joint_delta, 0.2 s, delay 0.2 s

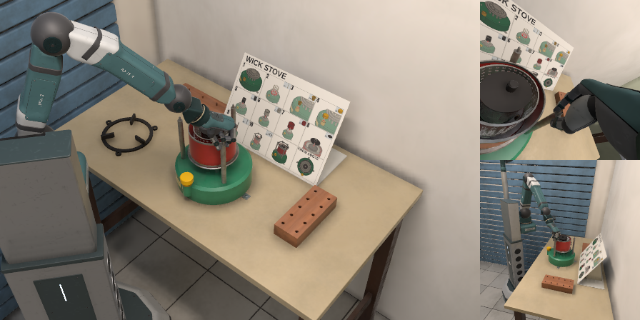R joints 88 13 124 4 0, 89 -503 236, 0 -4 -100, 3 -100 4, 2, tips 12 34 125, 18 58 126, 7 44 69. Torso joints 667. Base. Camera -1178 -327 1427, 70 -13 -70, -18 -98 0

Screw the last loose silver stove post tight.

R500500500500500505t505496500i497505500m500500500 B500500500
